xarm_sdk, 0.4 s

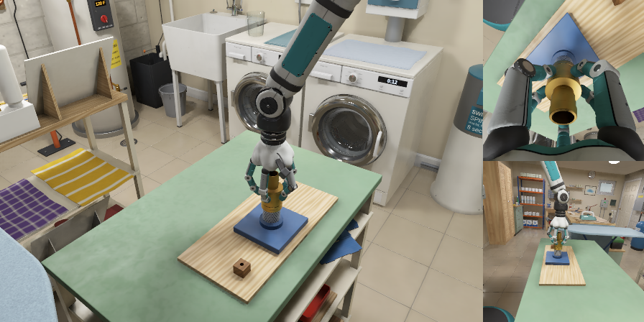R 579 47 138, 0 0 -100, 96 -26 0, 48, tips 0 -32 146, 30 -10 146, 19 25 146, -18 26 146, -31 -9 146. Base. Camera 267 775 730, 40 -74 -54, -88 -47 -2
arm.set_servo_cartesian([578.6, 46.8, 138.2, -179.9, 0.1, 74.7])
arm.set_gripper_position(257)
arm.move_thumb(0.0, -32.1, 146.0)
arm.move_index(30.1, -10.1, 145.6)
arm.move_middle(19.0, 25.3, 145.9)
arm.move_ring(-18.3, 26.2, 146.3)
arm.move_little(-31.0, -9.2, 146.1)
base.move(0.0, 0.0, 0.0)

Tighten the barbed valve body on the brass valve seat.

arm.set_servo_cartesian([578.5, 46.1, 139.1, -180.1, 0.0, 25.3])
arm.set_gripper_position(177)
arm.move_thumb(0.0, -11.4, 136.2)
arm.move_index(4.1, -0.6, 131.6)
arm.move_middle(1.3, 2.1, 130.6)
arm.move_ring(-1.1, 0.5, 130.1)
arm.move_little(-1.5, -2.7, 130.1)
